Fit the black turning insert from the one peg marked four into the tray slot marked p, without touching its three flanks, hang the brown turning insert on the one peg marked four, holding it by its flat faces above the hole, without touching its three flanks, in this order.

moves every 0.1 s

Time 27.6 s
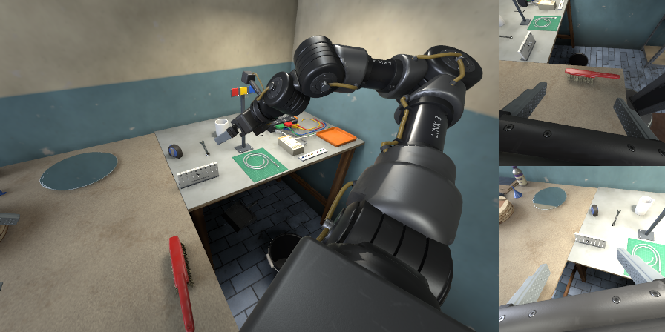C537 R487576389439563549555489583110e590534358 L403584300560566545544519412110e365551206 E448537

hold
B500500498
B500500494
B499500487
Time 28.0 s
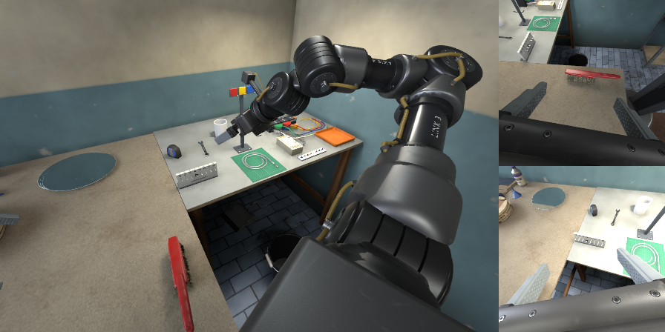C537 R487576389440563549555489583110e589534359 L404584300560566545544519412110e366551206 E448537

B499500480
R502500500 B498500473
B498500467
L501500501 B497500460
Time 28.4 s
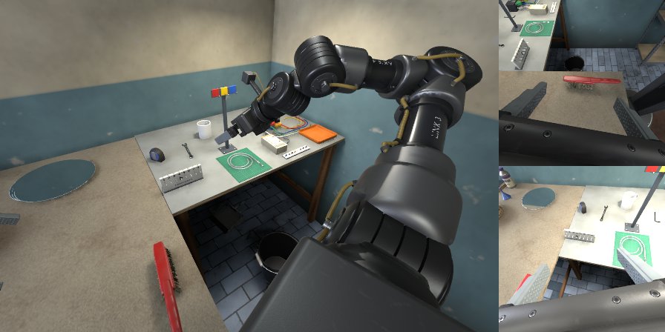C537 R487576389439563549555489583110e590534358 L403584300560566545544519412110e366551206 E448537

B497500455
R501500500 B497500449
B497500445
B496500439
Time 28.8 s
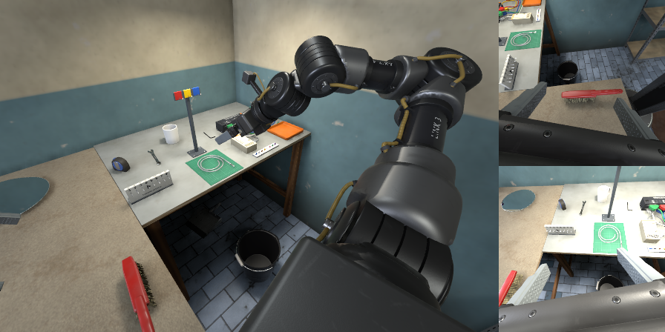C537 R487576389439563549555489583110e587535360 L404584300560566545544519412110e366551204 E448537

R501500500 L501499500 B496500435
B496500430
B495500426
R501499500 L501500500 B495500423
